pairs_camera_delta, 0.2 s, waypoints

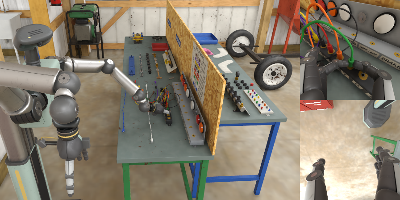R -237 229 855, -1 87 49, -6 -49 87, 126, tips 0 -75 145, 23 74 147, 0 74 147, -23 74 147. L 127 71 1917, 70 12 70, 62 39 -68, 7, tips 0 15 129, 23 -82 143, 0 -10 131, -23 -77 145. Base. Camera 1057, 0 -87 -49

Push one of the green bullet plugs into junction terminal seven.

R: position x=+0 y=+0 z=+0 | L: position x=+0 y=+4 z=+2 rotation rx=-0.1 ry=+0.0 rz=+0.3 grip=-7 thumb thumb_x=+0 thumb_y=-20 thumb_z=-15 index index_x=+0 index_y=+3 index_z=+1 middle middle_x=+0 middle_y=+30 middle_z=-27 ring ring_x=+0 ring_y=-1 ring_z=-1 | base forward=+0 left=+0 turn_left=+0.0
